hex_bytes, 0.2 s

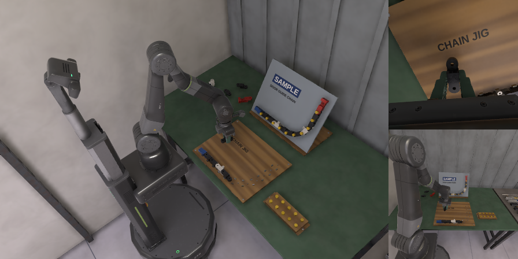R -39 1318 1042, 0 100 1, 39 1 -92, 21. Base. Camera 1393, -12 76 64, 99 15 0

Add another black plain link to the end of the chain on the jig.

735AD080D809817B6CE43800800800
